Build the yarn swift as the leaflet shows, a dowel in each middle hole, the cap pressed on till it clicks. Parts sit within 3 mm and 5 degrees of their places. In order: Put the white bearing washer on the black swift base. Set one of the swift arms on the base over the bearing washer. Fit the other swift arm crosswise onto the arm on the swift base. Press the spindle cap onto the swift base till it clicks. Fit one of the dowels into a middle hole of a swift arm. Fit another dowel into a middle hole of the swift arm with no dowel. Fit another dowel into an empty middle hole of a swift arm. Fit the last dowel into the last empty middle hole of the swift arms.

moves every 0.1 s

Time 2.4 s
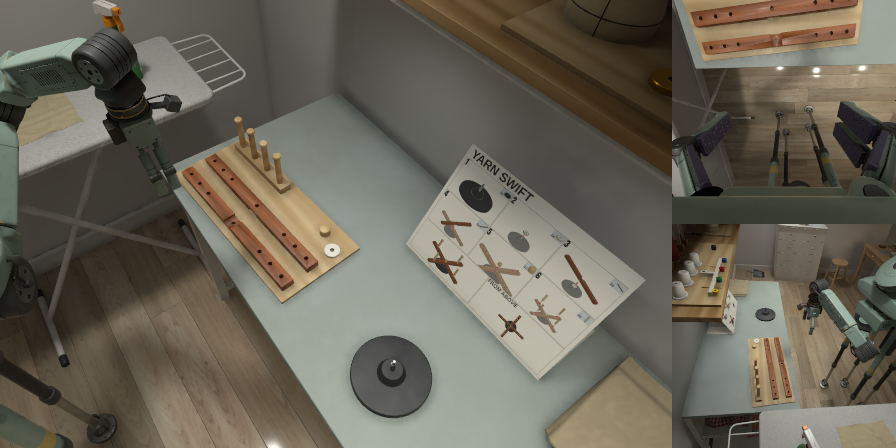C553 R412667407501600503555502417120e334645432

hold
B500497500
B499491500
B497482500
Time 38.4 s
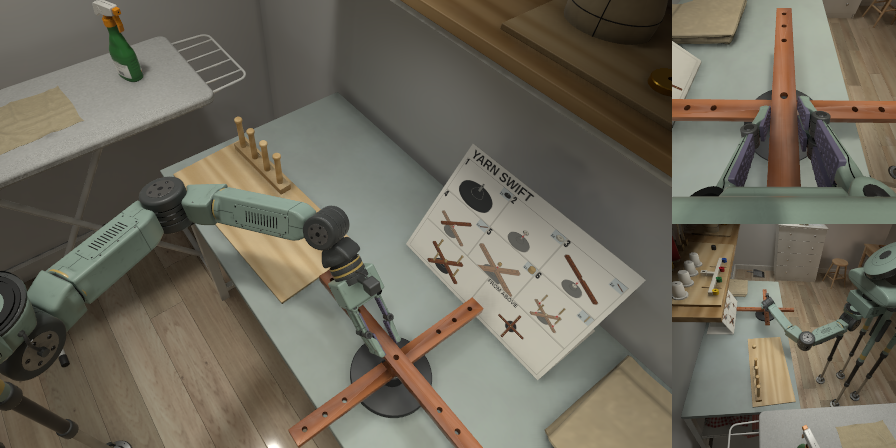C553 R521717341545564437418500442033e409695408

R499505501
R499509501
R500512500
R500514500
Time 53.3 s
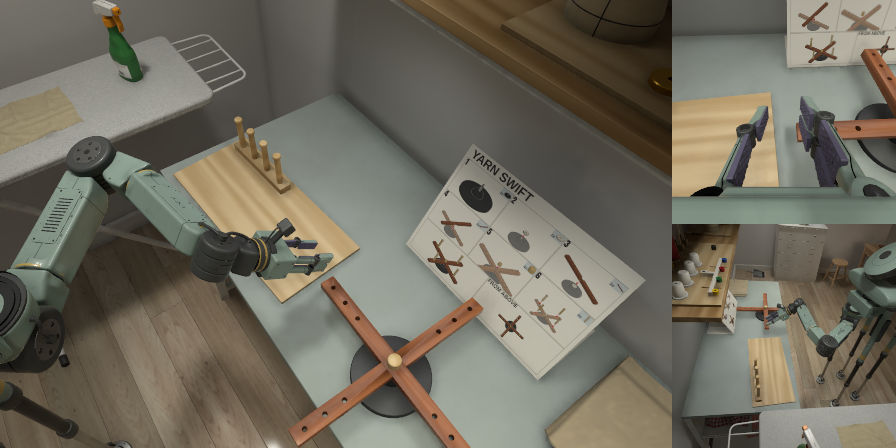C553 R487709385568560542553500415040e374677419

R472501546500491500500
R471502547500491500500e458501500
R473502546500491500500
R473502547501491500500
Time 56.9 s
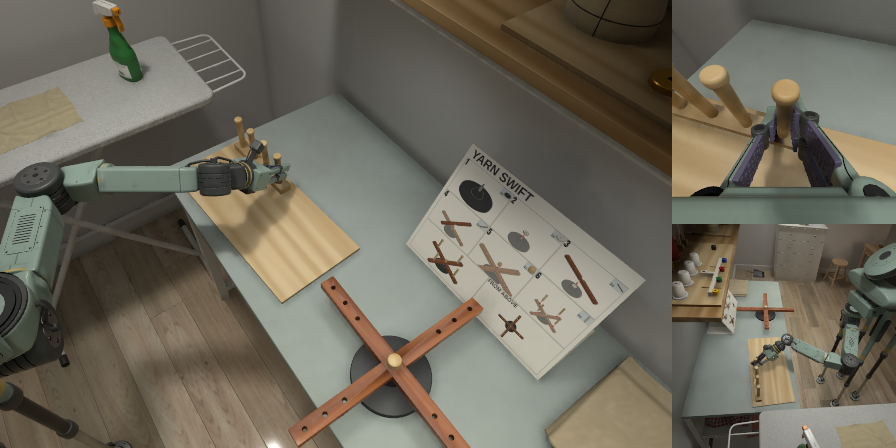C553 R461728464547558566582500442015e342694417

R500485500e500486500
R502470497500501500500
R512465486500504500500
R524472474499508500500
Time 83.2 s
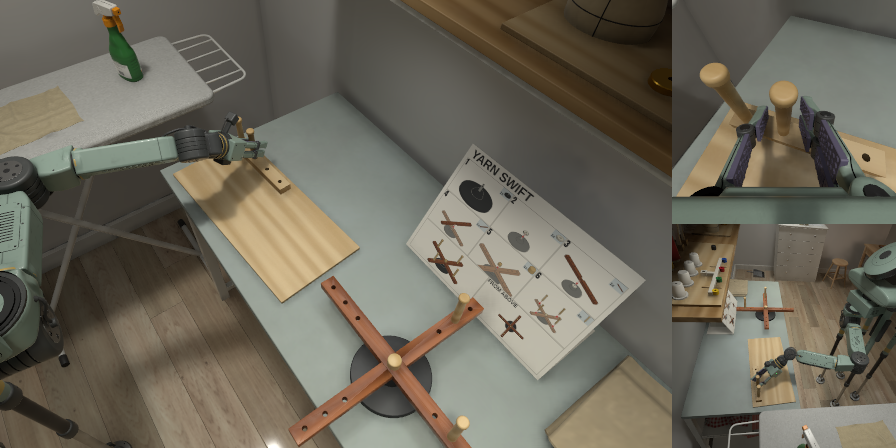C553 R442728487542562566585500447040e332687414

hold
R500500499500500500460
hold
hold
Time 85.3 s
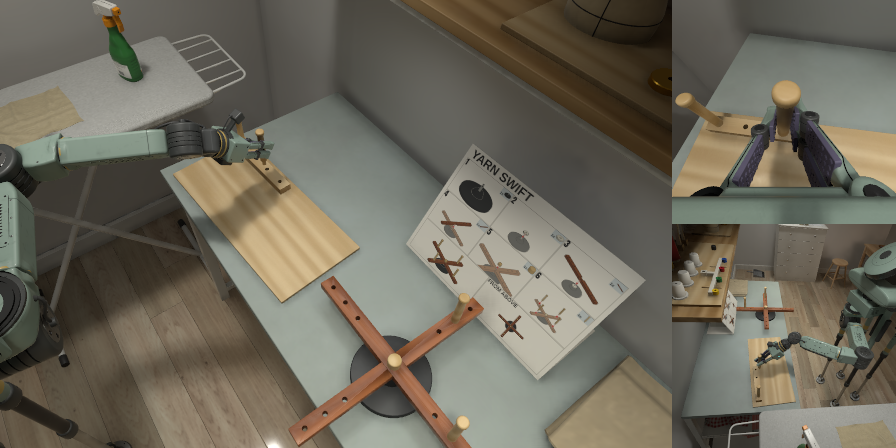C553 R453711465555562556571500430015e331676413

R526492449499515500500e505494501
R525493450499514500500e506496502
R526494449499514499500e510497503
R526494450500515499500e511496503
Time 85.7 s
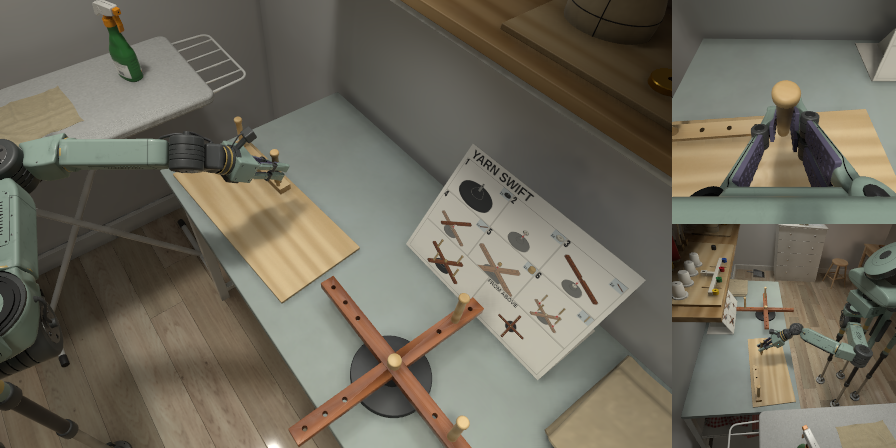C553 R464707444566562542555499416015e334674413

R526494449500515500500
R526494449499515500500
R526494448499515500500
R526495449499515500500
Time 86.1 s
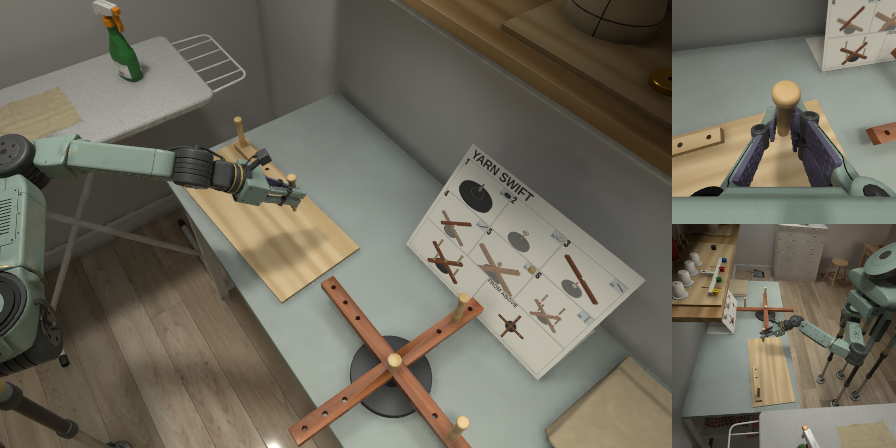C553 R476705421573562527535499406015e341672415

R525495450499515500500
R525495450500515499500e525495504
R525495449500515499500
R525496449499514500500
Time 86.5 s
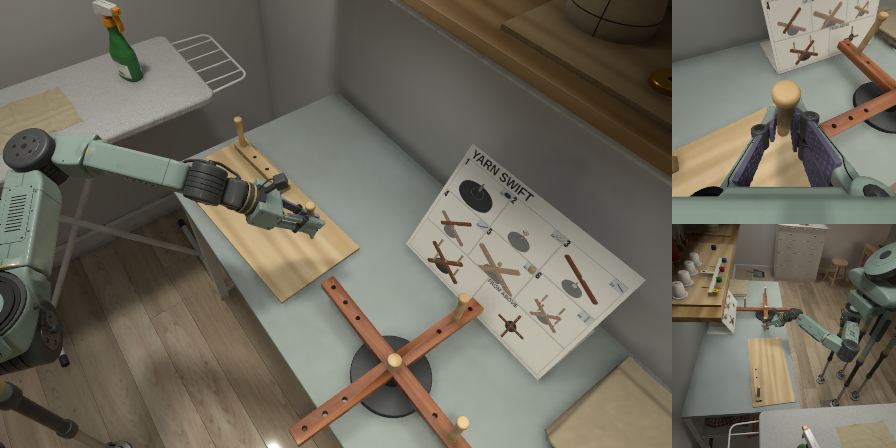C553 R486703400578562510514498401015e352670417

R525498450499514500500
R525499450499514500500
R525501449500515500500
R523504451500514500500
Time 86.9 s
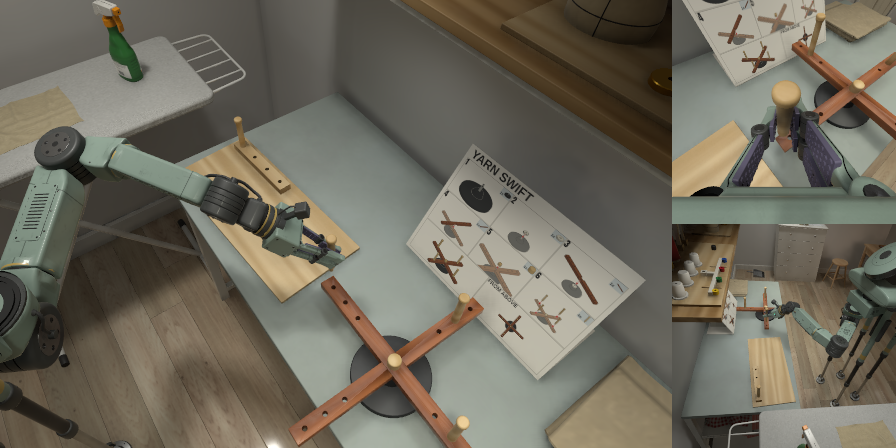C553 R497702378578563493493497400015e367670418

R517511465499510499500
R509518481499506499500
R504520492
R501516497500501500500
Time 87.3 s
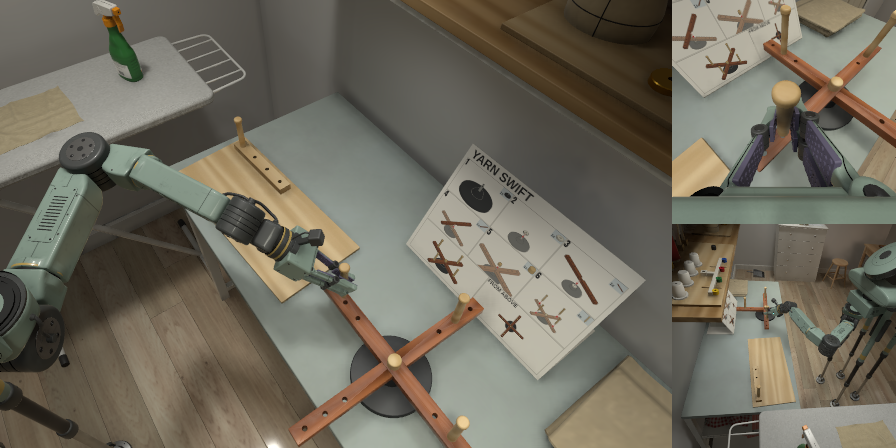C553 R502709368577562484482497402015e375675419

R500510500
hold
hold
hold
hold
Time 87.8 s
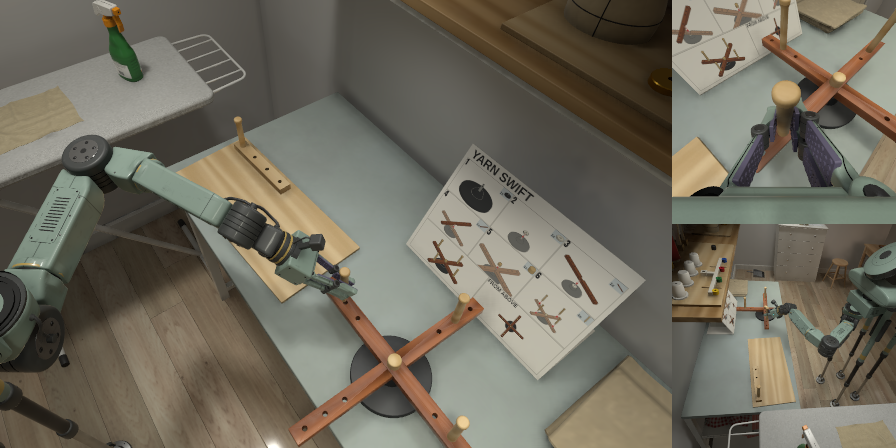C553 R502711367577562484482497402015e375676419

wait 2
R501502500
R503504500501500500500
R503505500
R501504500500499500500
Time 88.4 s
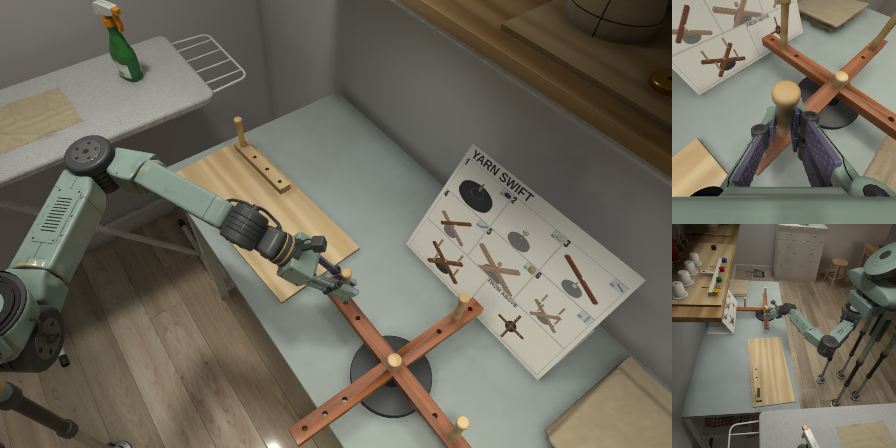C553 R503712368577562485482498402015e376677419

R500504500500494500500
R500505500500489500500
R500505499500487500500e510497498
R500504499500488500500e511499498
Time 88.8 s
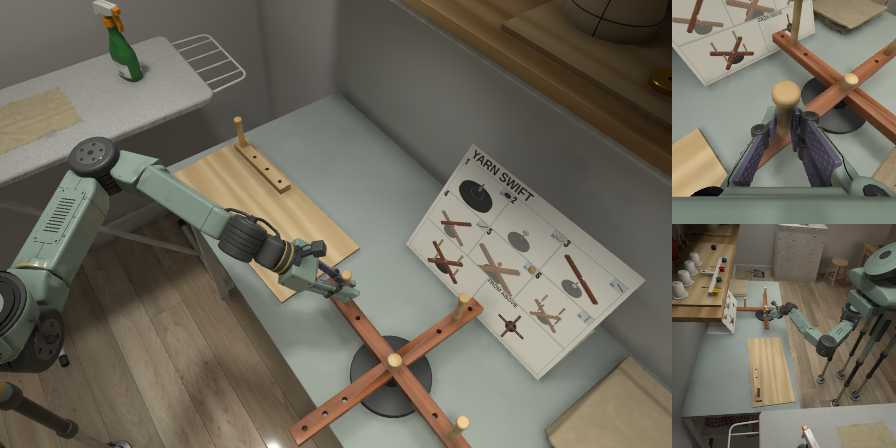C553 R503714367578562494495497400015e378677418

hold
R500500500500498500500
hold
R500500500
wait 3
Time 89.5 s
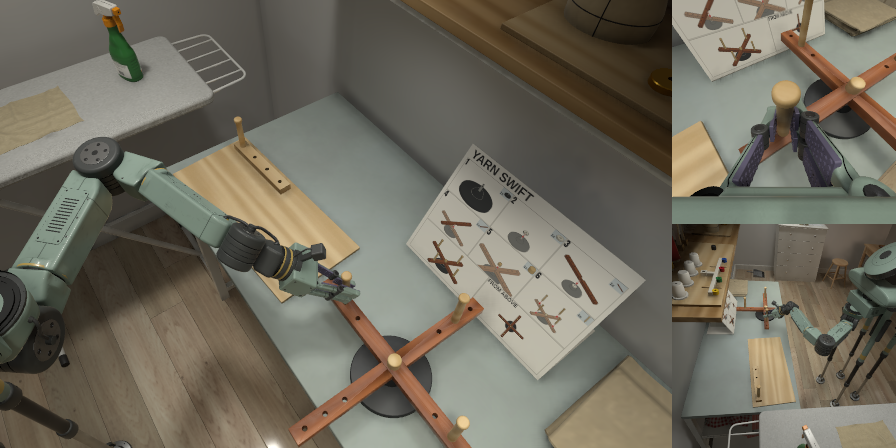C553 R503715367578562500501498400015e380677418

R500503500500492500500
R500506500500484500500
R500507500500481500500
R500507500500481500500
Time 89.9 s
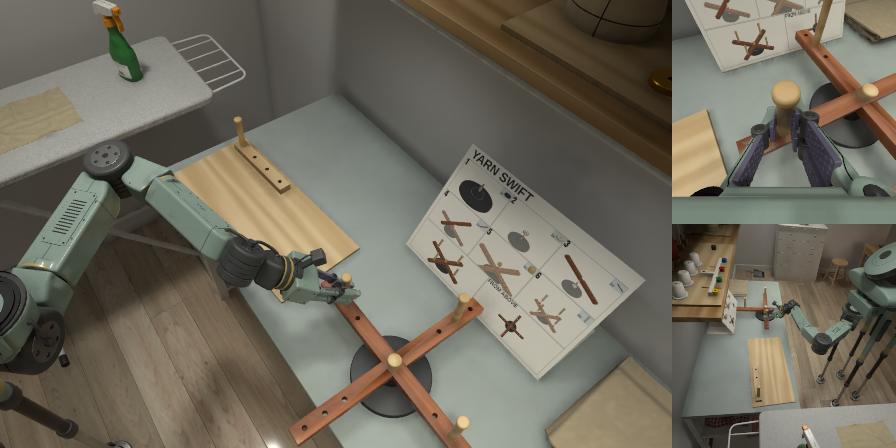C553 R503717368577562513519497402015e386678417

R500506500500481500500
R500505500500481500500
R500502500500481500500e530493488
R499500500500481500500
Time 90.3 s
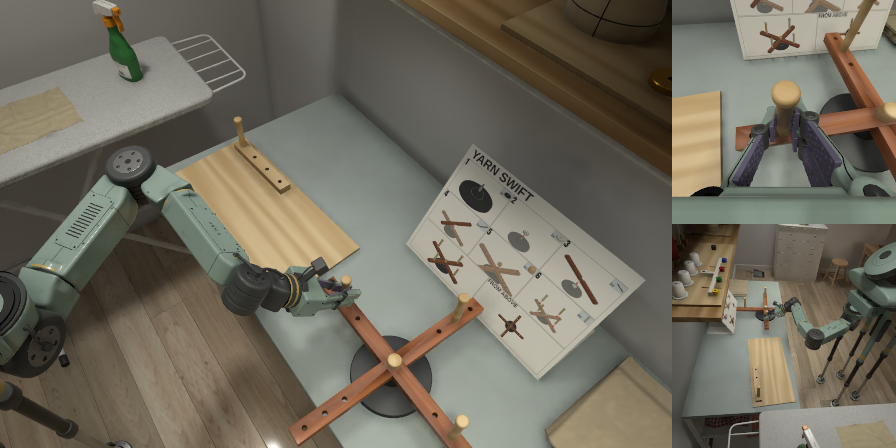C553 R503719368572562531542497409015e398678413

R499499500500481500500
R500499500501484500500
R500500500501491500500
R500500500
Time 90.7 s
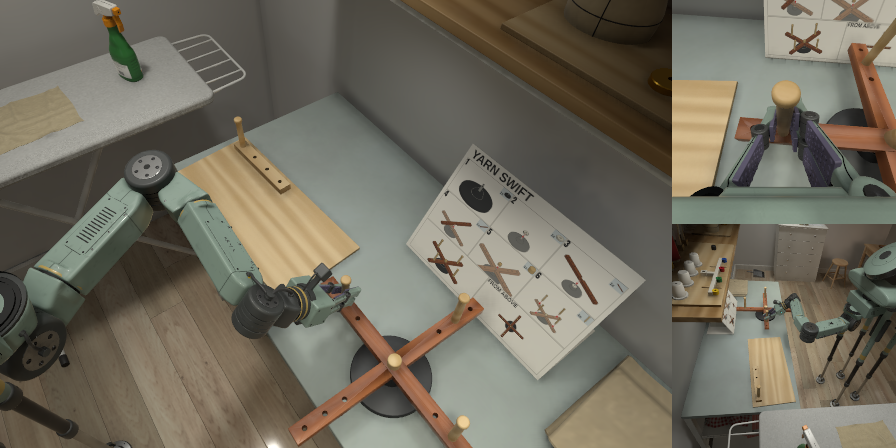C553 R503718368562562549564498423015e408677408

R500500500499499500500
hold
R500500500500500500521
hold
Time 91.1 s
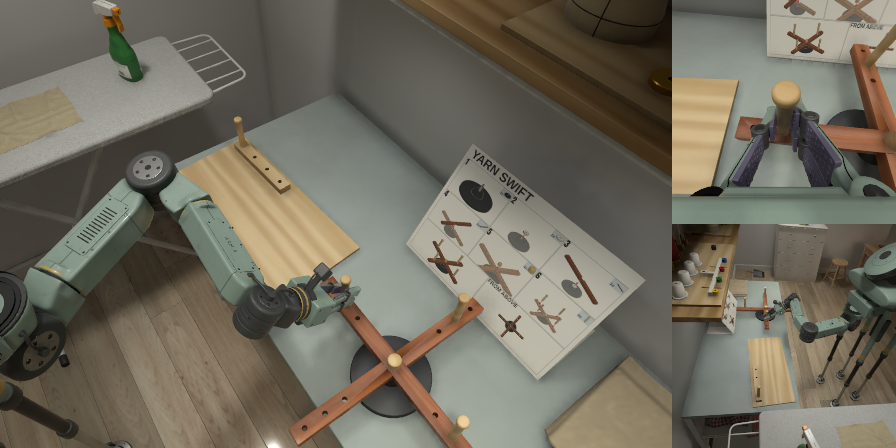C553 R503718368561562549564497424016e409677408

hold
hold
hold
hold
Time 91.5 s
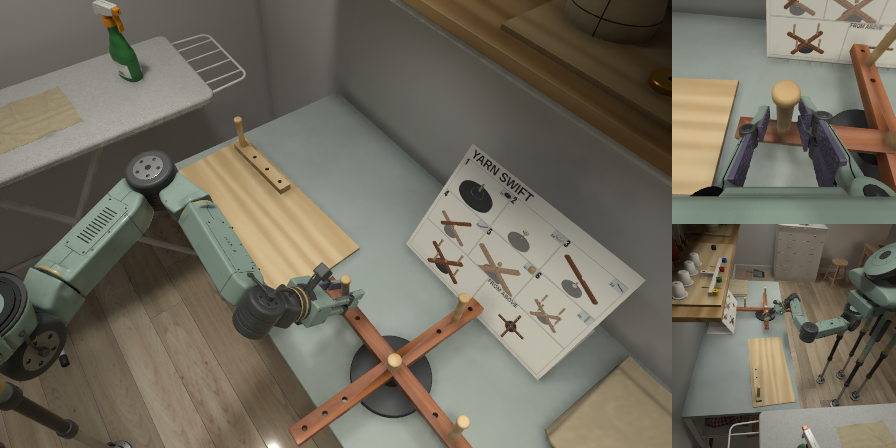C553 R503718368561562549564497423037e409677408

hold
hold
R491491493
R482483487500500501504
R473481491
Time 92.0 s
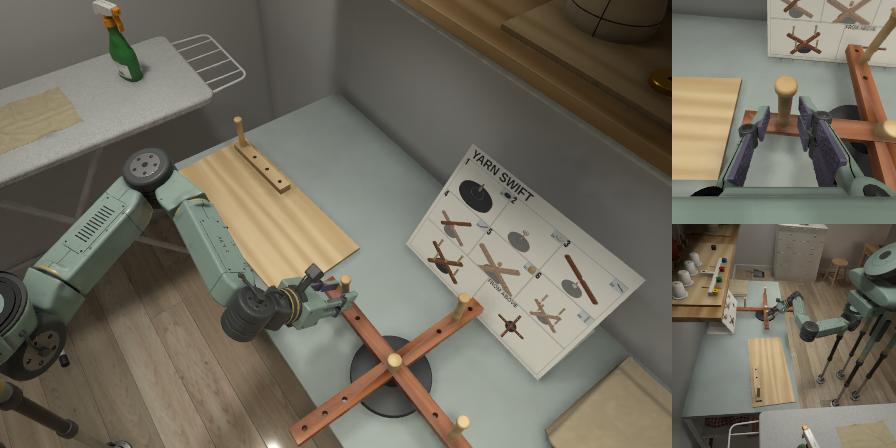C553 R498714364561562549564498423038e408675408

R468488502500499500500
R469501521500497500500
R473513537
R474516545500497501500
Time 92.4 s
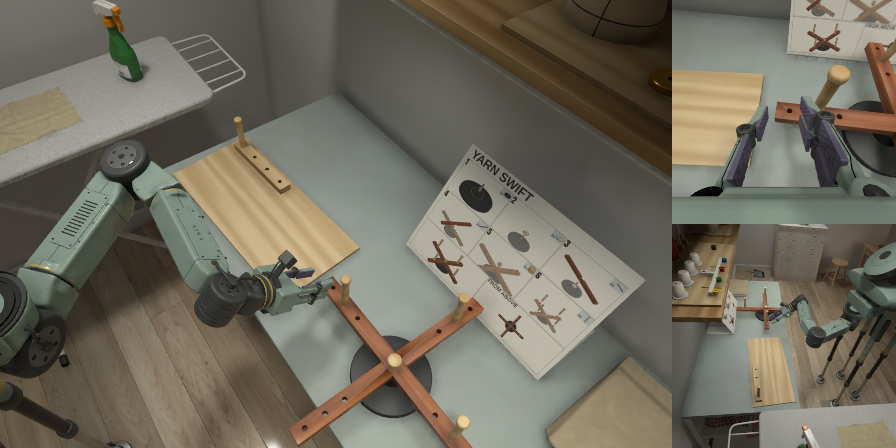C553 R485715375560562551566498425041e396675413

R472512547500496501500
R473506546500496500500
R472502548500496500500e442500509
R472499548500497500500
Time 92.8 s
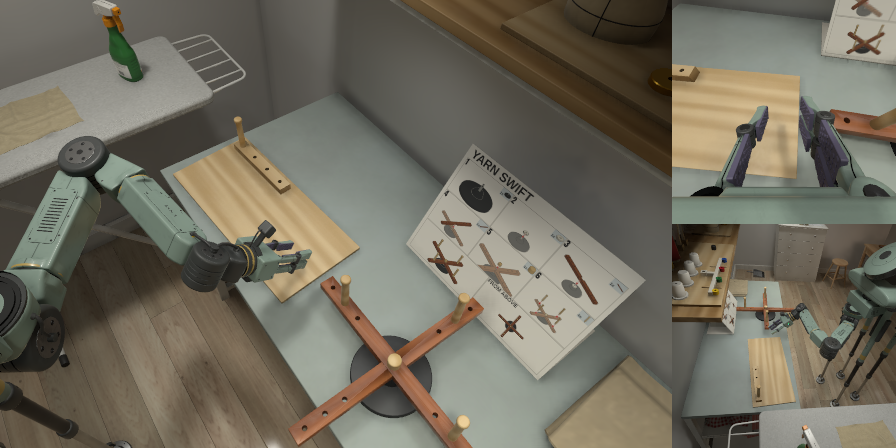C553 R473717395557562554570498429041e372677419

R472497548500497501500
R473496547500497501500
R473494548500496500500
R473493547500496500500
